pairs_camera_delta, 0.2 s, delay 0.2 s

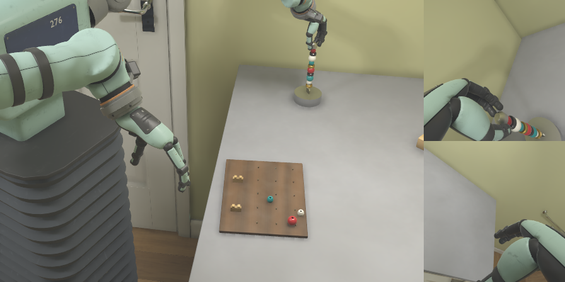R -84 48 885, -1 80 60, 84 33 -44, 81, tips 13 -10 103, 18 89 104, 3 90 105. L 280 -267 1527, 0 81 58, -67 43 -60, 21, tips 13 -23 104, 20 -56 105, 5 -56 105. Base. Camera 875, 0 -80 -60

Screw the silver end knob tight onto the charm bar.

R: position x=+1 y=+1 z=-1 rotation rx=+0.1 ry=+0.0 rz=+0.0 | L: position x=+0 y=+0 z=-2 rotation rx=+1.1 ry=-23.5 rz=-17.2 grip=+1 thumb thumb_x=-1 thumb_y=+1 thumb_z=+0 index index_x=+0 index_y=-1 index_z=+0 middle middle_x=+0 middle_y=+0 middle_z=+0 | base forward=+0 left=+0 turn_left=+0.0
